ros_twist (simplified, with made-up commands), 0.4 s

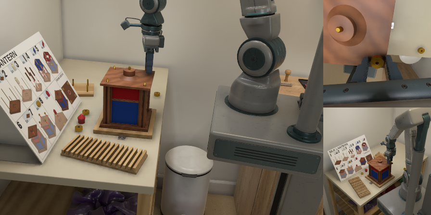R 415 -99 193, 0 0 -100, 31 -95 0, 34. Base. Camera 171 1045 619, 14 -89 -44, -98 -20 8

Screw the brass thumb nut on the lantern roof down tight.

twist: {linear: {x: -0.002, y: -0.001, z: 0.001}, angular: {x: 0.00, y: 0.00, z: 2.25}}
gripper: {position: 0.034}
cmd_vel: {linear: {x: 0.000, y: 0.000}, angular: {z: 0.000}}
